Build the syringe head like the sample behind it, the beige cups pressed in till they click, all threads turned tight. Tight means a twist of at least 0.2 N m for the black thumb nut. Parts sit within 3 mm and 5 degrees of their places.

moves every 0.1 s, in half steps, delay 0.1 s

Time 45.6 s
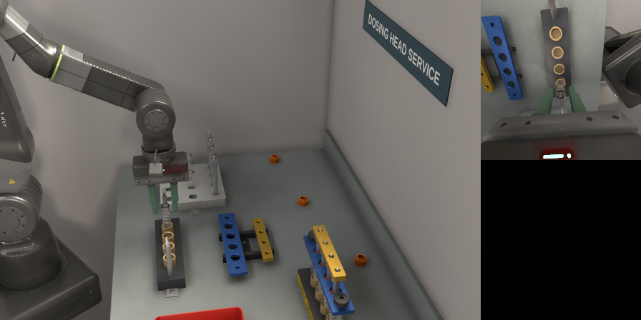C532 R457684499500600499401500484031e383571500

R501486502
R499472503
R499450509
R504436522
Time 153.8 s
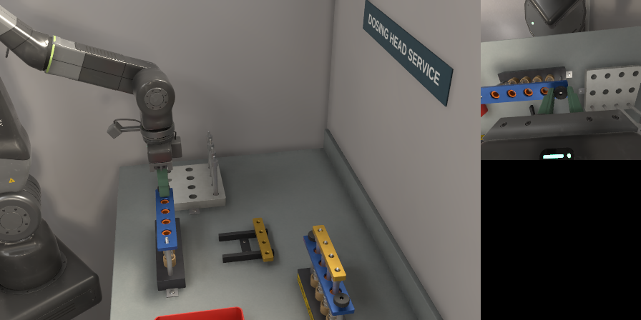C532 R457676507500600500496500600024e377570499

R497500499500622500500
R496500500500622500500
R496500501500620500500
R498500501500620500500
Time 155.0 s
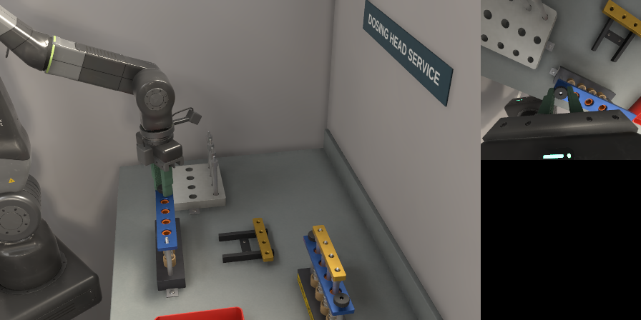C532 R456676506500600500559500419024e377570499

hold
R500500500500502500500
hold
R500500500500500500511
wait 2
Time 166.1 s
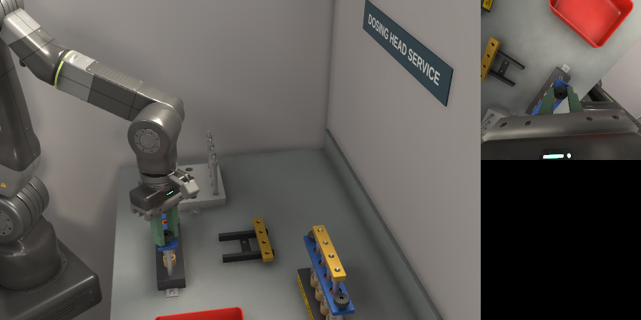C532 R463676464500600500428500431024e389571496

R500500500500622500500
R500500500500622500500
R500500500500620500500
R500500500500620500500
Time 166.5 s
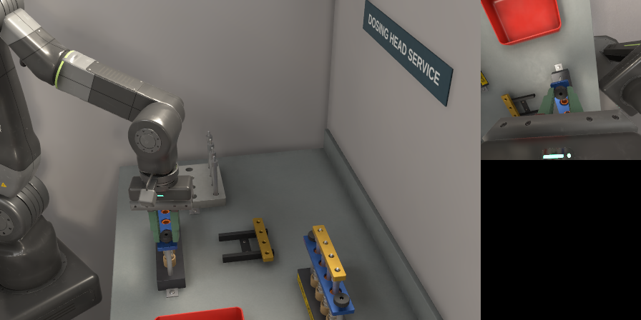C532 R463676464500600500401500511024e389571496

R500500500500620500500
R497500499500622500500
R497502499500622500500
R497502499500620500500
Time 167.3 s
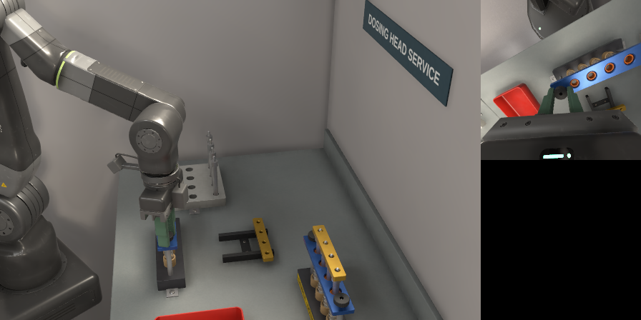C532 R463676464500600500532500595024e389571496

R498502501500622500500
R498502501500620500500
R498502501500620500500
R498502501500620500500
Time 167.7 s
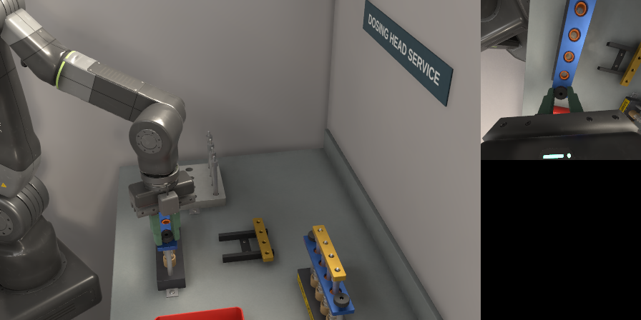C532 R463676464500600500594500535024e390571496

R498502501500620500500
R498502501500622500500
R498502501500622500500
R498502501500620500500
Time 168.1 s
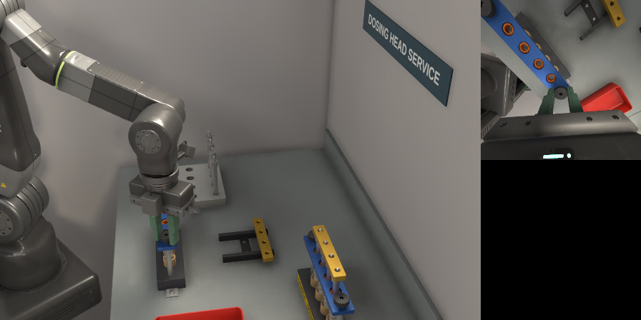C532 R463676464500600500586500449024e389571496

R498502501500616500500
R498502501500598500500
R498502501500574500500
R498502501500542500500
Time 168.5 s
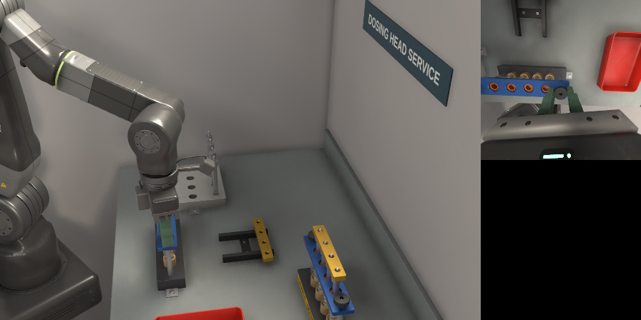C532 R463676464500600500521500402024e389571496

hold
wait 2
R498500501500500500500
hold
hold
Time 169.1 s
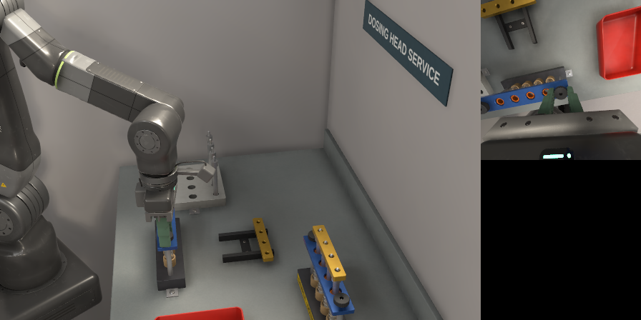C532 R463676464500600500502500400024e389571496

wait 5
R498500501500500500510
R498500501500500500508
hold
hold
hold
hold
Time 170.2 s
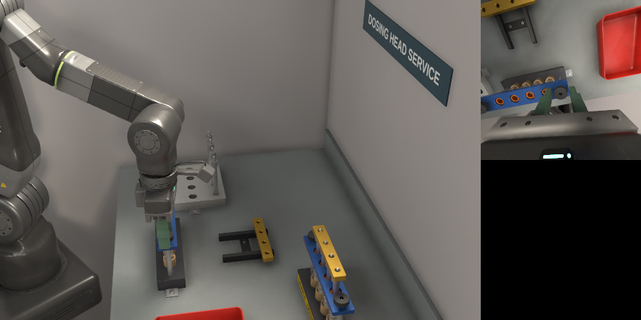C532 R463676464500600500502500400032e389571496

R501498502500494500500
R501500502500470500500
R498500501500440500500
R498500501499410498500
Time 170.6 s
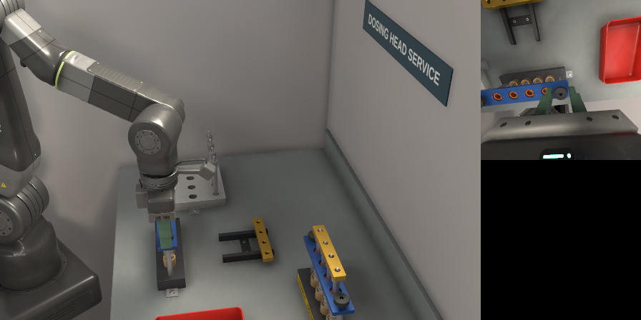C532 R463676464500600500517500401032e389571496

R498498501499390498500
R498498501500382500500
R501500502500380500500
R501500502500380500500
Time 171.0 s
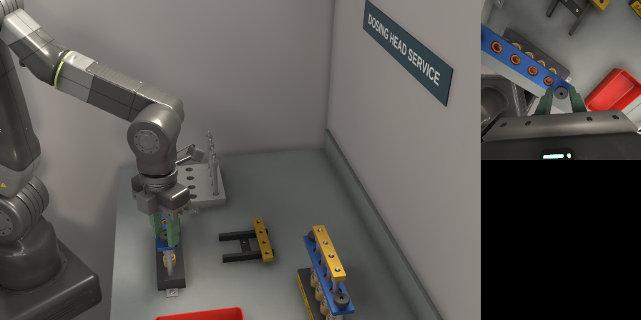C532 R463676464500600500583500444032e389571496

R498498501500380500500
R498498501500380500500
R498498501500380500500
R499500503500380500500
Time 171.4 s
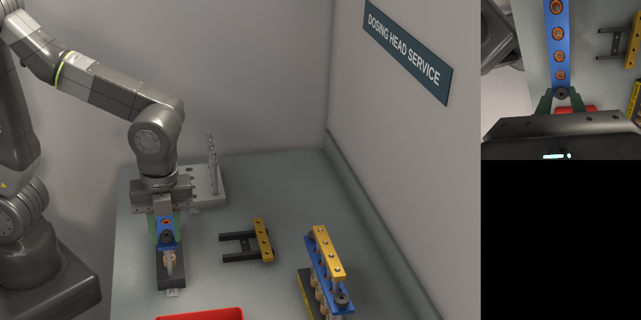C532 R463676464500600500596500529032e389571496

R501500502500380500500
R501498502500378500500
R498498501499378498500
R498498501499380498500
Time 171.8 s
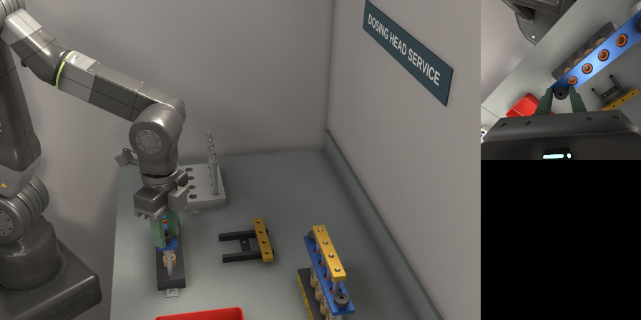C532 R463676464500600500537500593032e389571496

R498500501500380500500
R501500502500380500500
R499498503500380500500
R498498501500380500500
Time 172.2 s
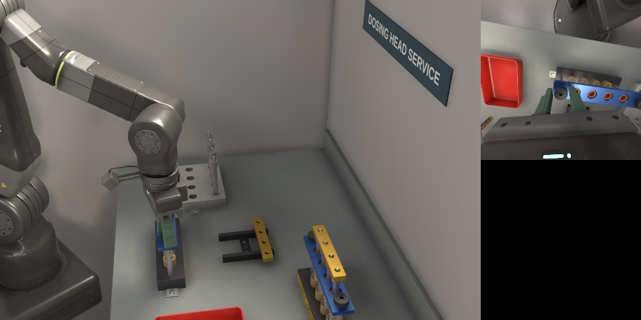C532 R463676464500600500451500587032e389571496

R498498501499380498500
R498500501499380498500
R499500503500380500500
R501500502500378500500
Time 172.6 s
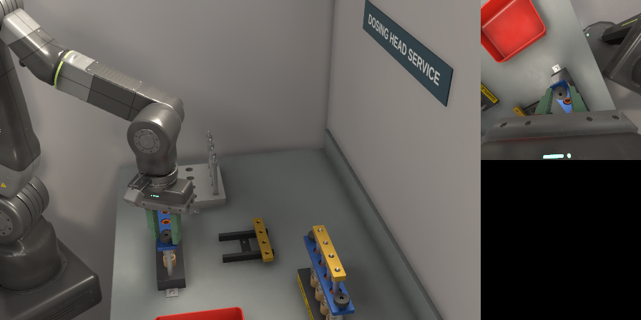C532 R463676464500600500401500517032e389571496

R500500500500378500500
R498498501499380498500
R498498501499386498500
R498498501500404500500
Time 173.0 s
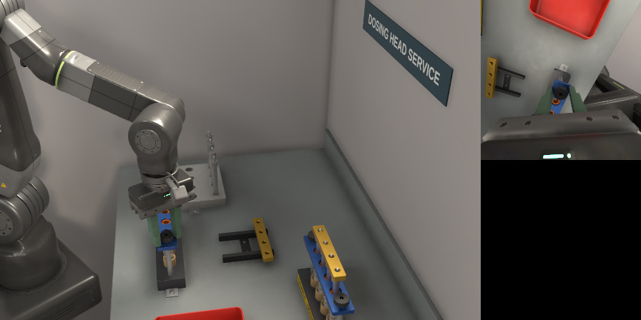C532 R463676464500600500425500434032e389571496

R498500501500430500468
R499500503500462500500
hold
hold
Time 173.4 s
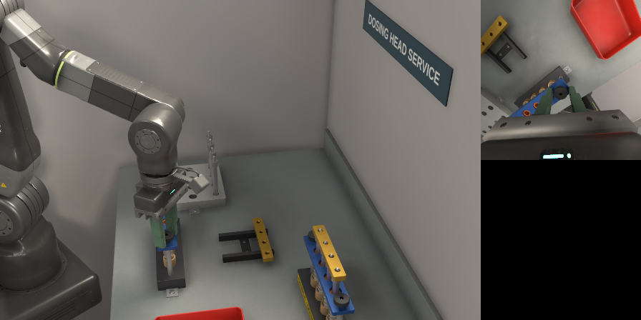C532 R463676464500600500459500409027e389571496

hold
hold
R500500500500506500500
R500500500500530500500
R500500500500558500500
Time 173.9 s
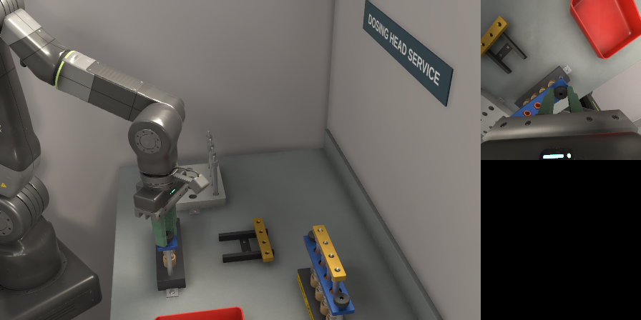C532 R463676464500600501455500411025e389571496

R500500500500588500500
R500500500498610501500
R500500500498620501500
R498500501500620500500
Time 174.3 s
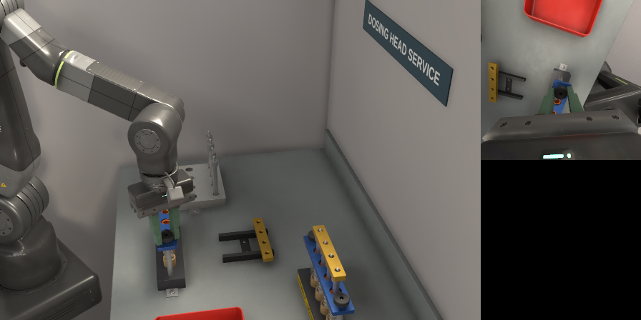C532 R463676464500600500409500459025e389571496

R498500501500620500500
R498500501501622502500
R497500499501622502500
R497500499501620502500
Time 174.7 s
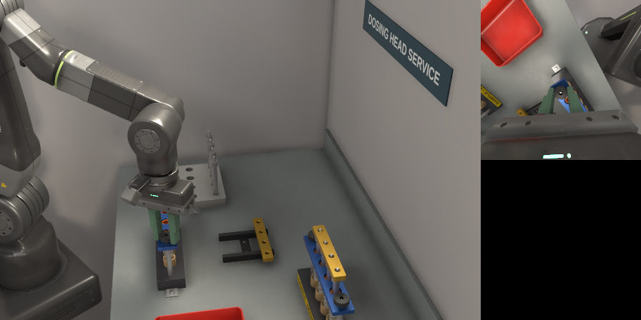C532 R463676464501600500411500546025e389571496

R497500499501620502500
R498500501501620502500
R496500501501620502500
R496500501501620502500
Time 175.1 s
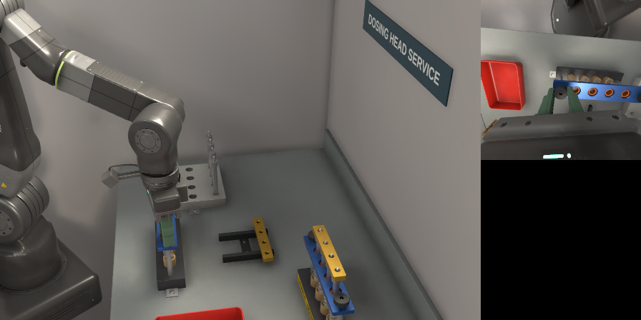C532 R463676464500600500479500598025e389571496

R496500501500622500500
R496500501500622500500
R496500501500620500500
R496500501500620500500
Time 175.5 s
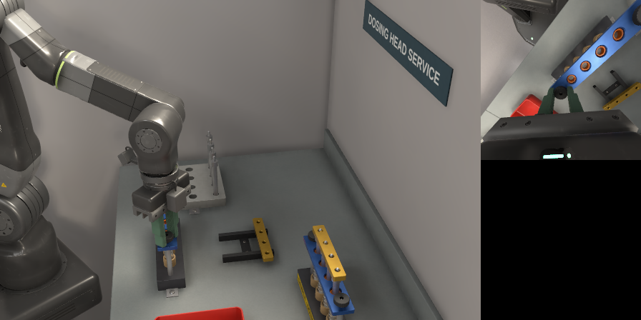C532 R463676464500600499563500577025e389571496

R496500501502620499500
R497500503502620499500
R497500503500620500500
R499500503500622500500
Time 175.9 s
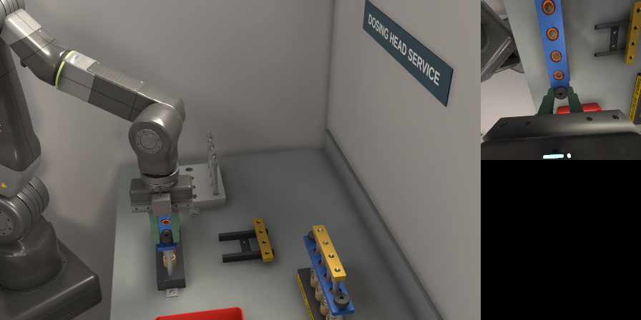C532 R463676464500600500600500500025e389571496

R499500503500622500500
R499500503500620500500
R499500503500620500500
R499500503500616500500
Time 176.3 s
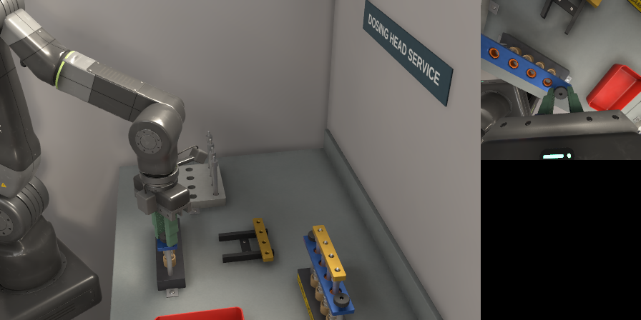C532 R463676464500600500563500422025e389571496

R499500503500596500500
R499500503500570500500
R499500503500538500500
hold
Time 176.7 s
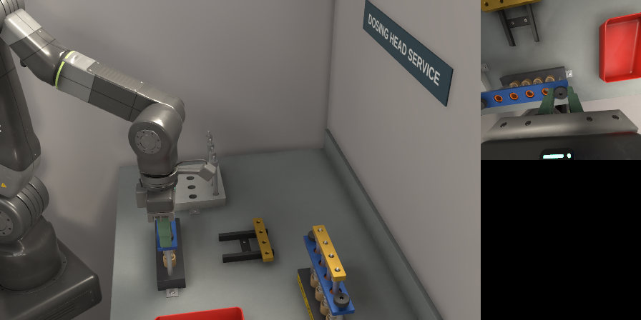C532 R463676464500600500504500400025e389571496

hold
R500500500500500500510
R500500500500500500507
hold
hold
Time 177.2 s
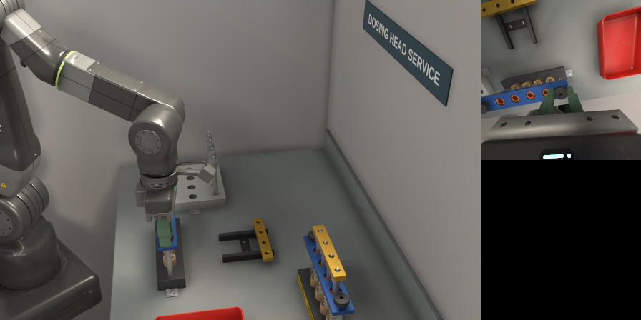C532 R463676464500600500502500400032e389571496

hold
R499498503500482500500
R499498503500456500500
R498500501499426498500
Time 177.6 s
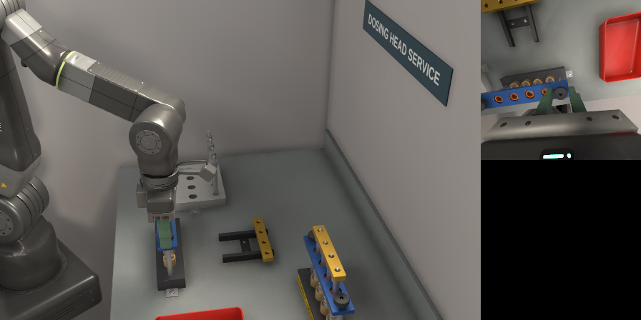C532 R463676464500600500512501401032e390571496

R498500501499400498500
R498498501500384500500
R499498503500380500500
R499500503500380500500
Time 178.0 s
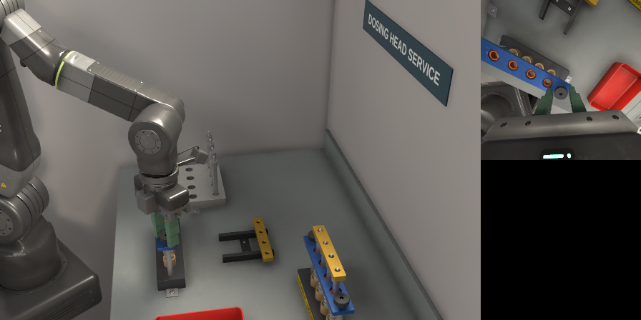C532 R463676464500600500576500435032e389571496

R498500501500380500500
R500500500500380500500
R500500500500380500500
R499500503500378500500
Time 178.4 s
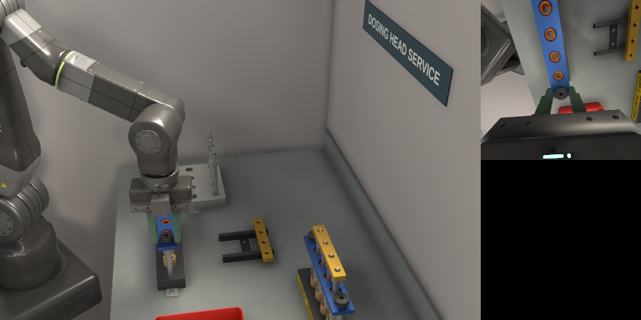C532 R463676464500600500598500518032e389571496

R499498503500378500500
R498498501500380500500
R498500501500380500500
R498500501500380500500
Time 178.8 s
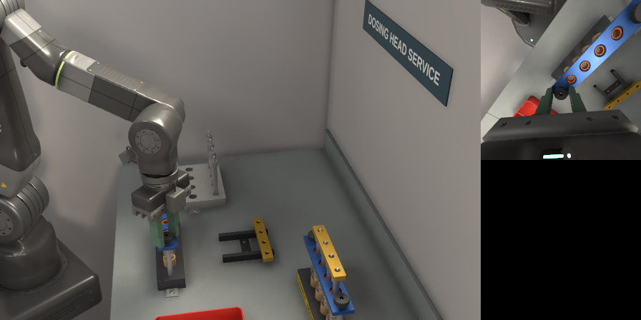C532 R463676464500600500547500588032e389571496

R501498502500380500500
R501498502500380500500
R498500501500380500500
R498500501500380500500
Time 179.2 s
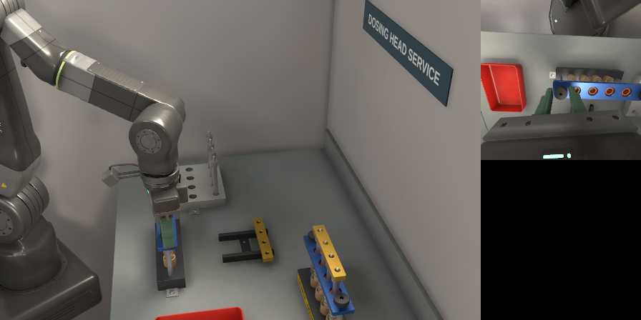C532 R463676464500600500461500592032e389571496

R498500501499378498500
R499498503499378498500
R498498501500380500500
R498500501500380500500
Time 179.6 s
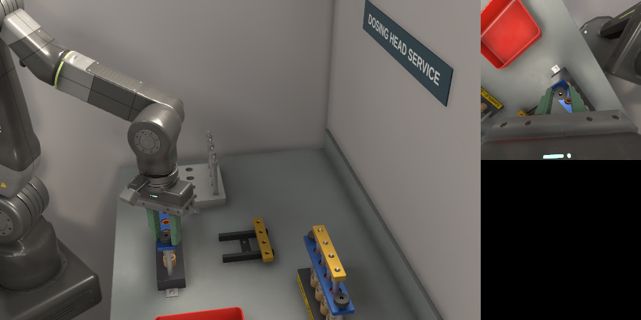C532 R463676464500600500404500527032e389571496

R500500500500380500500
R499498503500380500500
R499500503500380500500
R498500501500394500500
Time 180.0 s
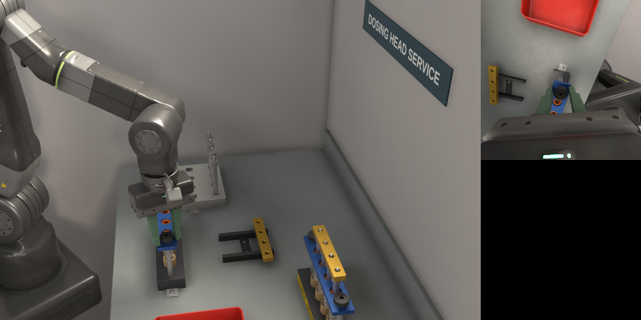C532 R463676464500600500418500443032e389571496

R498500501500414500468
R500498500500446500500
R499498503500476500500
hold
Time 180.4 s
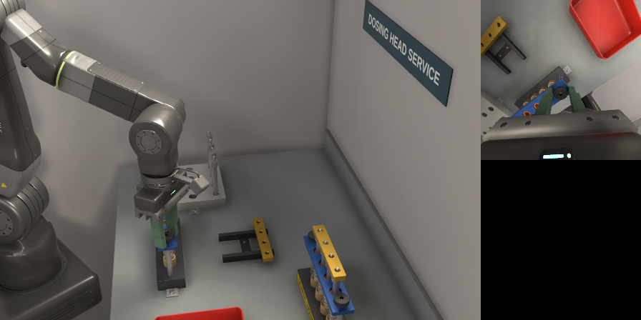C532 R463676464499600500459500409031e390571496

R498500501
hold
hold
R498500501499518498500
R498500501499544498500
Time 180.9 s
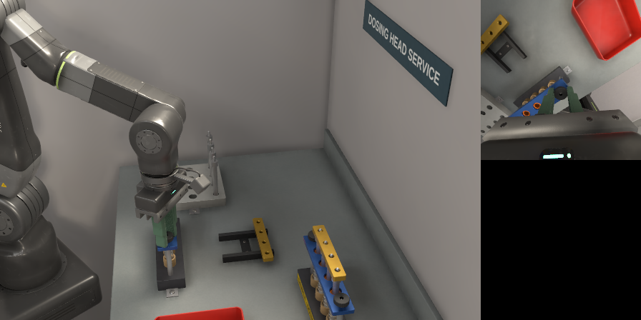C532 R463676464500600500459500409024e390571496

R498500501500576500500
R498500501500602500500
R498500501500616500500
R498500501500620500500
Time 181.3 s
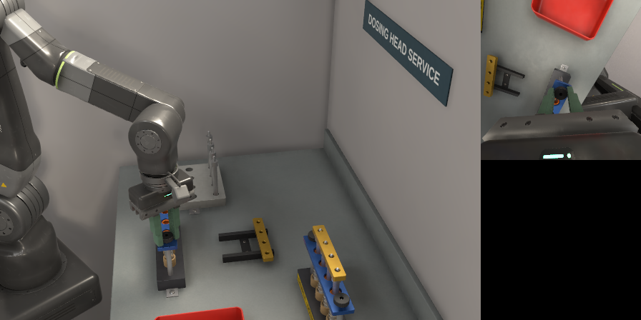C532 R463676464500600500414500449024e389571496

R498500501500620500500
R498500501500620500500
R498500501500620500500
R498500501500620500500
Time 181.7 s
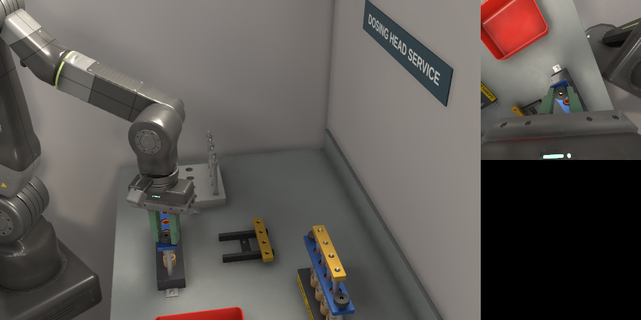C532 R463676464500600500406500535024e389571496

R498500501500620500500
R498500501500622500500
R498500501500622500500
R498500501500620500500
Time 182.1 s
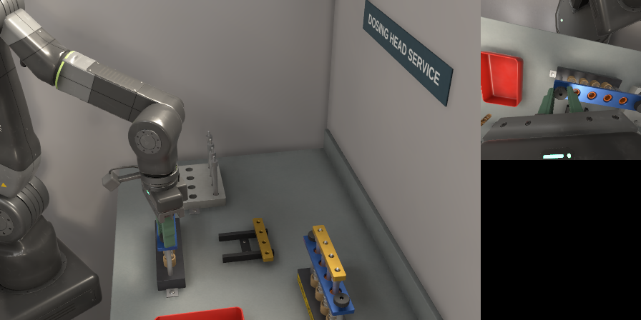C532 R463676464500600500469500595024e389571496

R498500501500620500500
R498500501500620500500
R498500501500620500500
R498500501500620500500
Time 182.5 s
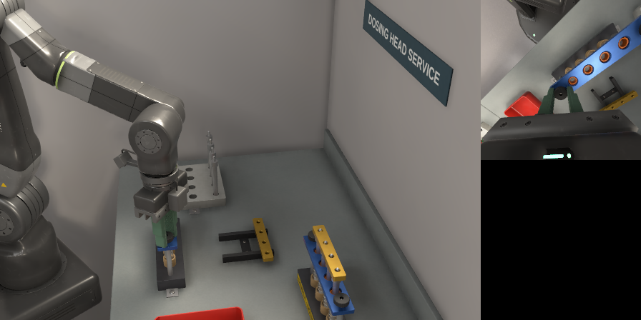C532 R463676464500600500554500584024e389571496

R498500501500622500500
R498500501500622500500
R498500501500620500500
R498500501500620500500
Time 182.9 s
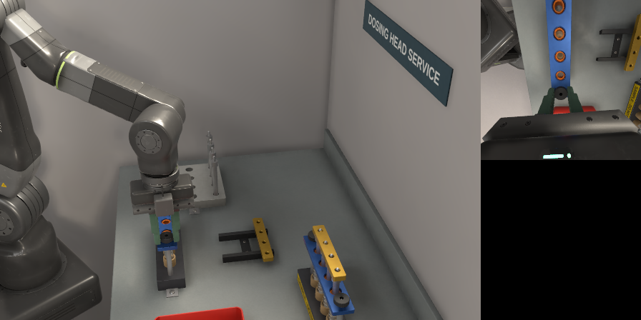C532 R463676464500600500599500511024e389571496

R498500501500620500500
R498500501500620500500
R498500501500622500500
R498500501500622500500
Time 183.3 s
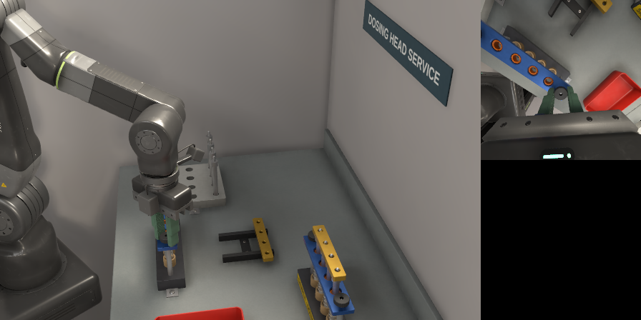C532 R463676464500600500571500430024e390571496

R498500501500606500500
R498500501500584500500
R498500501500554500500
R498500501500524500500
